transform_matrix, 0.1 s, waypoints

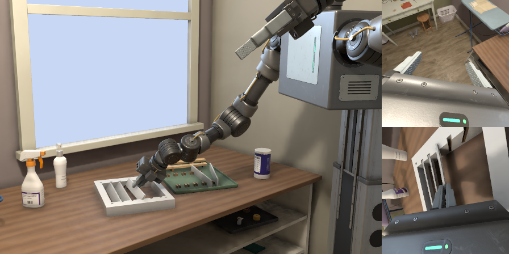R 614 -373 47, 57 -38 -73, -81 -13 -57, 5. L 474 497 609, 79 7 -61, -9 -97 -23, 110. Base. Camera 742 1266 630, -20 -96 -21, -98 20 1
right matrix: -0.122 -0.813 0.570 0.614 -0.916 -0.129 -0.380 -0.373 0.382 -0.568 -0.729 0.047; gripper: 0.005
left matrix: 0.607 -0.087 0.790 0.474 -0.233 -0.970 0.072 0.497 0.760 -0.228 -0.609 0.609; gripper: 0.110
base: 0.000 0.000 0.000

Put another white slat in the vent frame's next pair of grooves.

right matrix: -0.126 -0.810 0.572 0.616 -0.912 -0.132 -0.388 -0.372 0.390 -0.571 -0.723 0.045; gripper: 0.000
left matrix: 0.607 -0.087 0.790 0.474 -0.233 -0.970 0.072 0.497 0.760 -0.228 -0.609 0.610
